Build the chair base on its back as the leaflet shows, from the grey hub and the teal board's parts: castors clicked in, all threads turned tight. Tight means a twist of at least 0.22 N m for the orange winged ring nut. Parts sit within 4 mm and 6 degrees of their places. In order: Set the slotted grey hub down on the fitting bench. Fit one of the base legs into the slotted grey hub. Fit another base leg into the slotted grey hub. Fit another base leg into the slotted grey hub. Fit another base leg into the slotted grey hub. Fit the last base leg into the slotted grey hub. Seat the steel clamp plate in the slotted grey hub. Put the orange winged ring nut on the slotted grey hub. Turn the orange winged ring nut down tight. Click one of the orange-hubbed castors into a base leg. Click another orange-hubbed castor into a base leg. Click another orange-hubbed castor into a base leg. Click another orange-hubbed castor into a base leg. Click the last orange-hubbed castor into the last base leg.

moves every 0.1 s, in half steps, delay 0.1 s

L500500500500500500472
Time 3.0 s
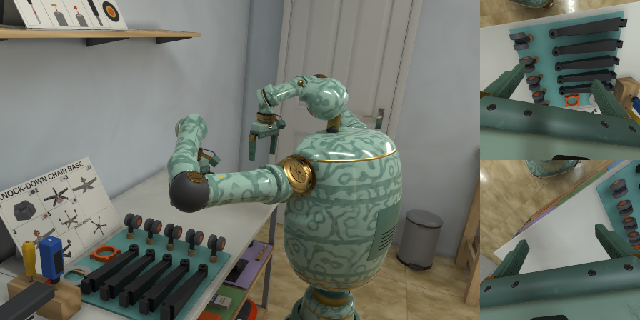C519 R528616594500600500434500425110e581554645 L471629525500600501434501425110e479592454

R511502508 L504500513500498500500
R526506523 L507500536500496500500
R544510545 L514498566500492500500
R561516563 L519498593500490500500
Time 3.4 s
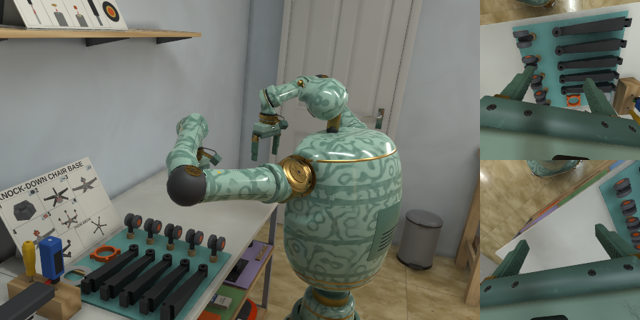C519 R532617598500600500434500425110e583554647 L472629530500600501435501424082e477589457

R575520576 L521498612500488502500
R582522583 L521498620502486502500
R586522584 L523498625502486500500
R586522584 L525498625502486500500
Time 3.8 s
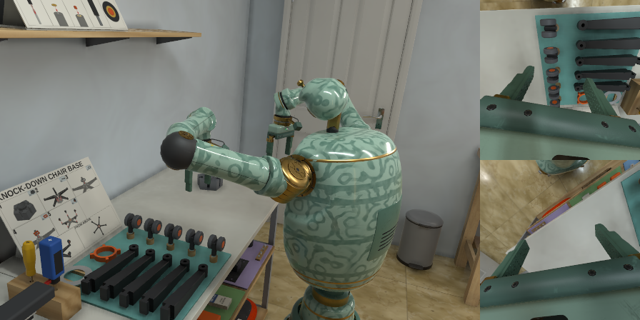C519 R547621614500600500434500425110e601559659 L476629553500600499443499418082e470576478

R585522586 L523500625502486500500
R585522586 L522500627502484500500
R586522584 L524498627504484501500
R586522584 L524498627504486501500
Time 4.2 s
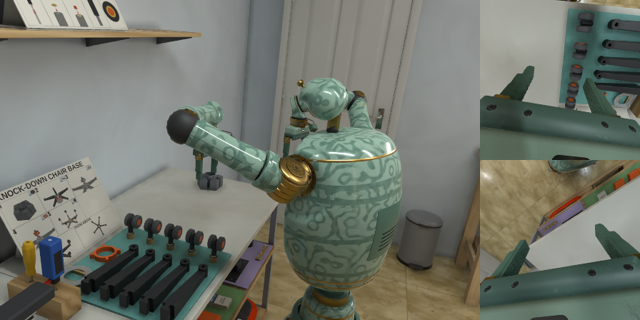C519 R565626633500600500434499425110e627570667 L481629580500600499453499412082e468568506

R587522586 L523500625502486500500
R587522586 L523500625502486500500
R585522586 L521498614502486500500
R584522583 L517498599502488502500
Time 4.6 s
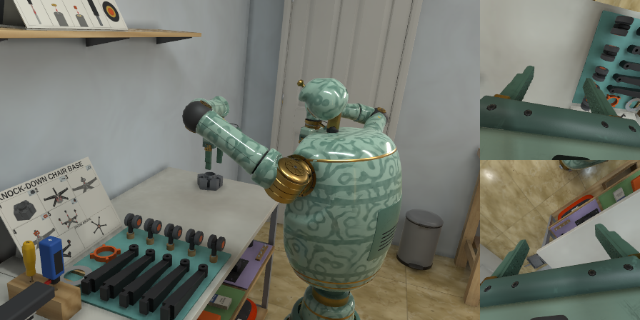C519 R583631651500600499434499425110e652586664 L485629607501600499462499408082e475567533

R577518576 L513498578504490503500
R567516566 L511498557504494501500
R553512553 L506498534502496500500
R539510540 L501498515
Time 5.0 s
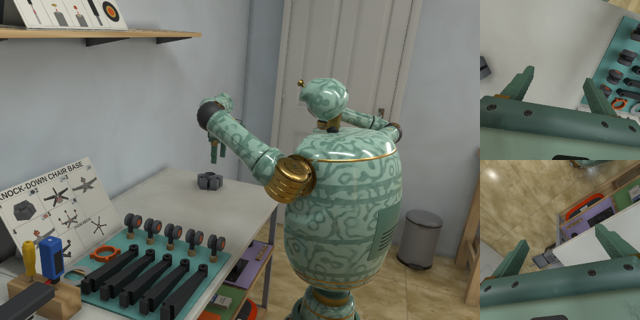C519 R598635667500600499434499425110e667600657 L488629622500600499468499405082e483570549

R524506525
hold
hold
R500498500500500500500
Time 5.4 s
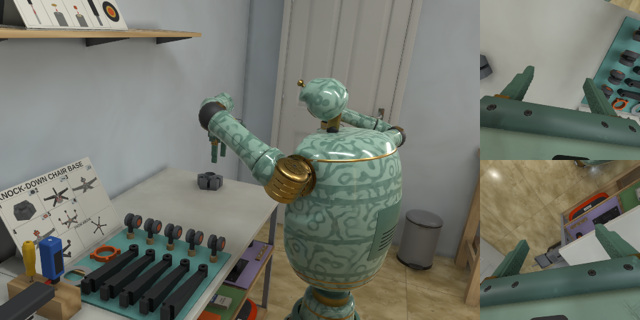C519 R602636671500600500434500425110e670603654 L488629623500600499468500405082e485570551

hold
hold
hold
L500498498
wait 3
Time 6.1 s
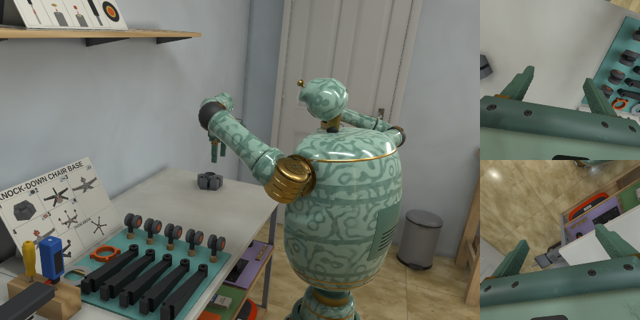C519 R602636671500600500434500425110e670603654 L488629623500600500468500405082e484570551

B501499500
B503495500
B506491499
B510486499
B513482499
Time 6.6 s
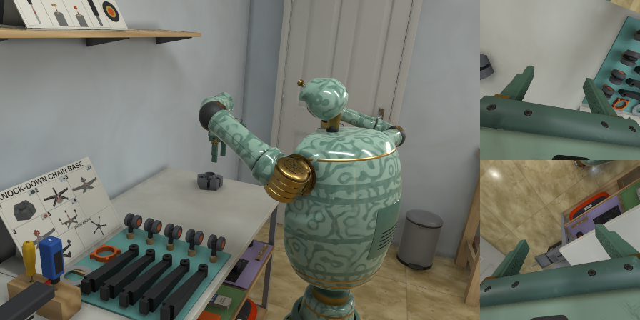C519 R603636673500600500434500425110e670603657 L488629625500600500468500405082e485570553

B516478499
B519474498
B521470498
B523467498
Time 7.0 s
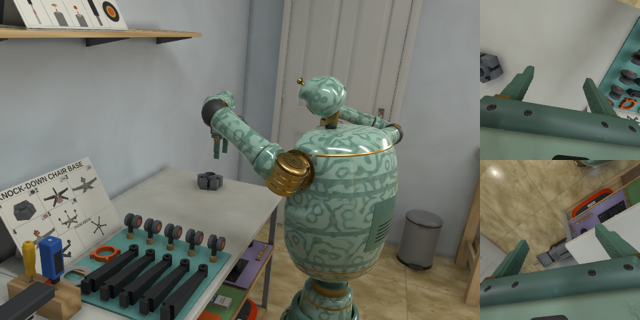C519 R604636684500600500434500425110e672603668 L490629637500600500468500405082e486570565

B524465498
B526463498
B527461498
B527461497
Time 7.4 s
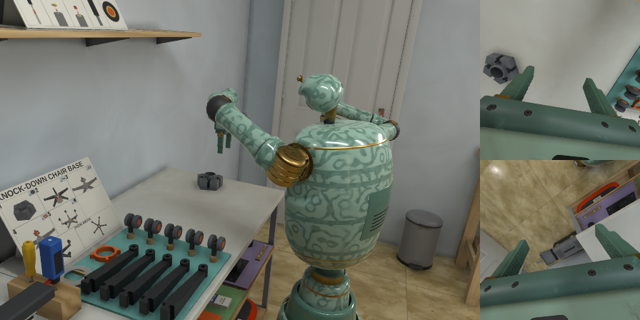C519 R608636702500600500433500426110e675603685 L493629655500600500467500406082e488570584

B527461497
B527461498
B526463498
B525465498
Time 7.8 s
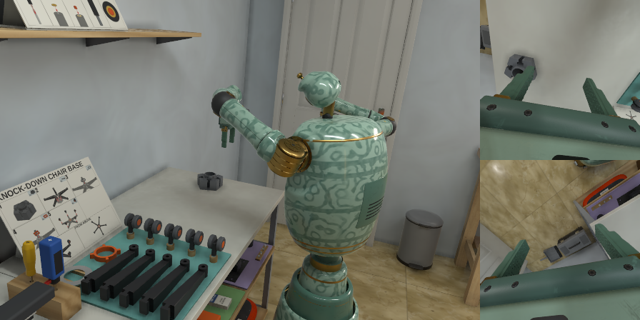C519 R611636723500600500433500426110e678603705 L496629677500600500467500406082e491570605

B524466498
B522469498
B519473498
B516476498
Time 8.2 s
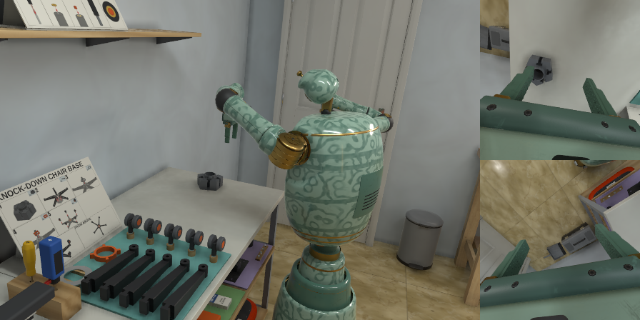C519 R614636740500600500432500427110e681603722 L499629695500600499466499406082e493570623

B514480499
B511485499
B507489499
B504494500
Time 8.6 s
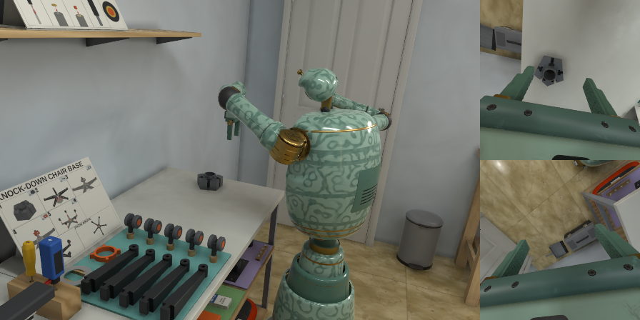C519 R616636751500600500432500427110e683603732 L501629706500600499466499406082e495570634

hold
hold
hold
hold
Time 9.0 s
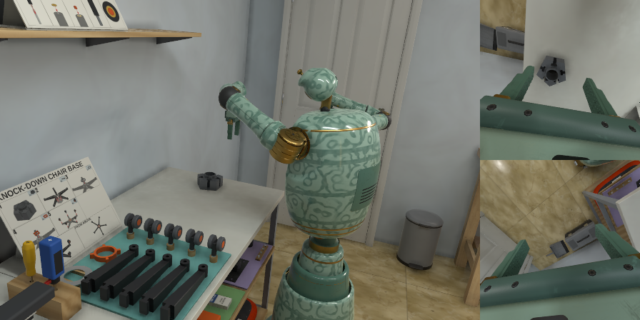C519 R616636752500600500432500427110e683603734 L501629708500600500466500406082e495570636

hold
R500506500e500502500 L500508500e494514501
R500520500e502512500 L498524500e487532502
R500538500e502520498 L498540500e483546503
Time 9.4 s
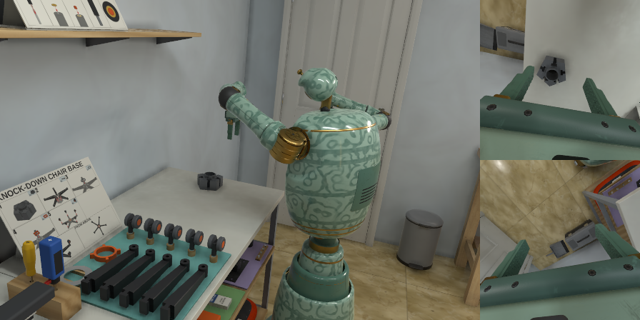C519 R616637753500600500432500427110e683603734 L501629708500600500465500406082e495571636

R500540502500500498500e502522498 L500542502e485544503
R500530500e502518500 L500530500e489530502
R500520498e502516500 L500520498500500500500e494520501
R502514498e502514500 L500514498e493516503
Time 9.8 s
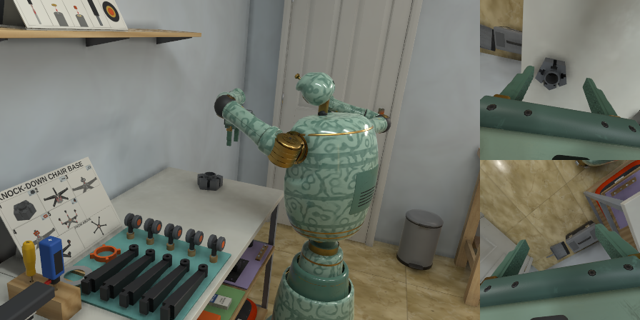C519 R616644753501600500432501427110e684607733 L500638708500600499466499406082e491579636

R502512500e502512500 L500512500e493516503
R500512500e502510500 L500512500e493514503
R500512498e498508500 L500514498e493512503
R500508498e498508500 L500510498e496510501
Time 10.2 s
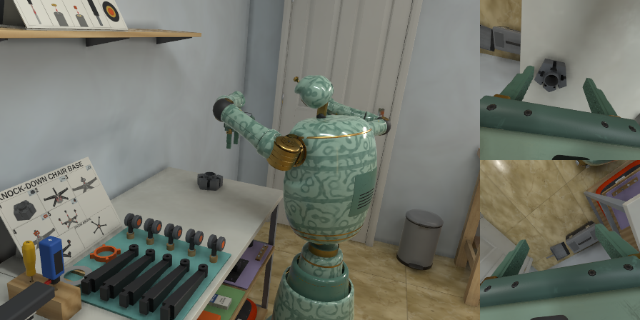C519 R616647753501600500432500427110e684610733 L500641708500600499466499406082e490583637

R500506500e498508502 L500506498e496508501
R500508500e498508502 L500508500e495508503
R500510498e498508498 L500508500e495508503
R500510498e500506498 L500510500e495510503
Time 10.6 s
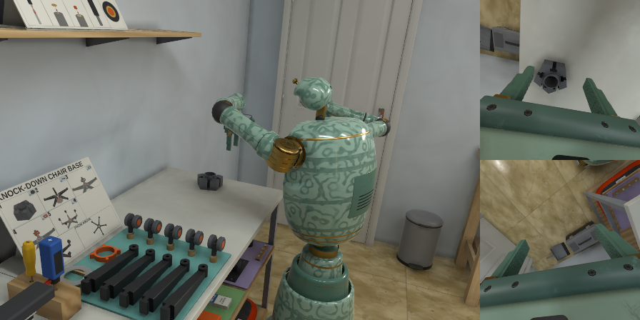C519 R616649753501600500432500427110e684611733 L500643708500600499466499406082e489585637

R500508500e500504498 L500508498e496508501
R500508500e500502498 L500508498e495510503
R502508500e501500496 L500508498e495508503
R502510498e501498496 L500510498e495510503
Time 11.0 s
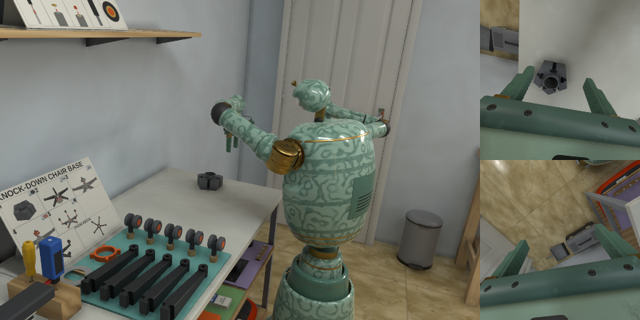C519 R616652753501600500432500427110e684612733 L500645708500600499466499406082e488587637

R500508498e501498496 L500508500e495510503
R500514498e499498496 L500514500e493514503
R500526498e501504494 L502526498e489524504
R500528500e502506492 L502528498e487528504
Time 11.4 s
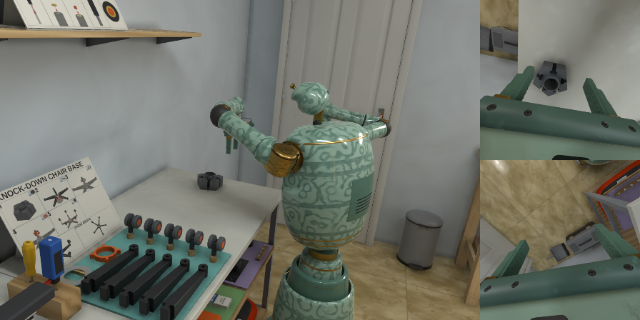C519 R616654753501600500432500427110e685612732 L500648708500600499466499406082e487589637

R500528500e502500490 L502528498e487528504
R502528498e501490486 L500528498e487528502
R502522498e500474480 L500522498e489524502
R501512496e497454473 L502510498e492514500
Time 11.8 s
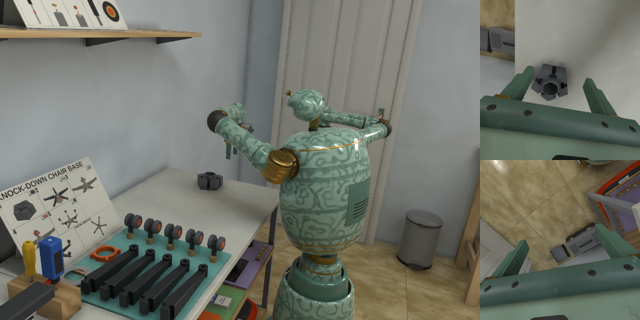C519 R616661753501600499432500427110e685612730 L500654708500600499466499406082e484596638

Re496458479 L502498498
R500496498
hold
hold
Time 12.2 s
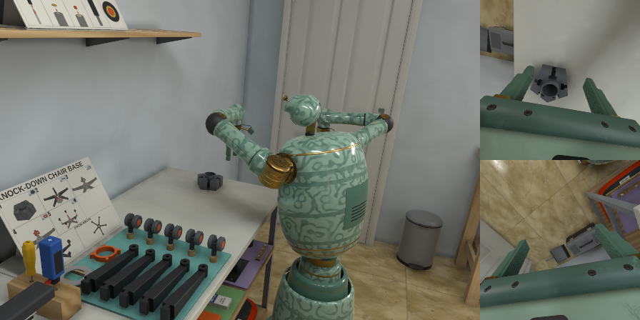C519 R616662752501600499432500427110e684605726 L501655708500600500466500406082e484597638

L483512505
R500500498502500500500 L463520511
L441530519
R500500500 L426538526
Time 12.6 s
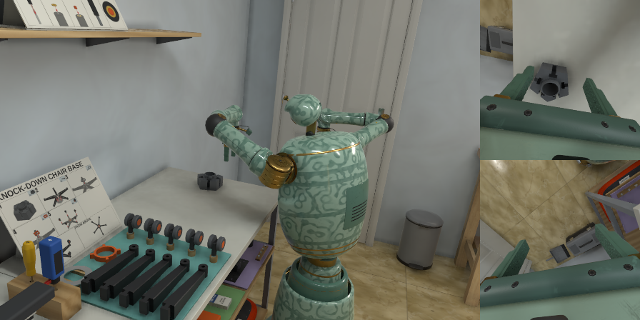C519 R616662752500600500432500427110e684605726 L497657709500600499466499406082e483599638

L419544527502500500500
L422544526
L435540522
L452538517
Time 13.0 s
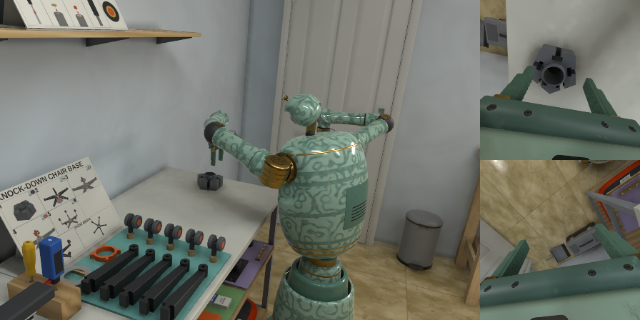C519 R616662753500600500432500427110e684605726 L481666714501600500466500406082e482609642

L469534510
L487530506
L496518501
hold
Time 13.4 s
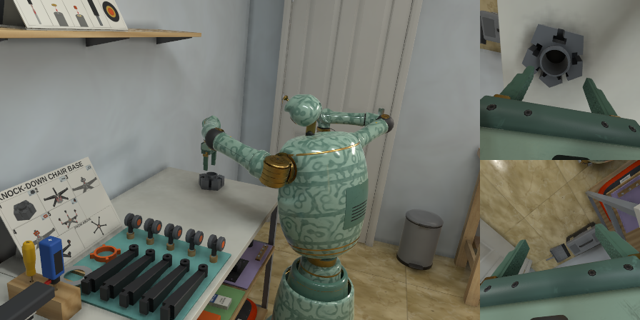C519 R616662753500600500432500427110e684605726 L473674717501600500466500406082e483616645

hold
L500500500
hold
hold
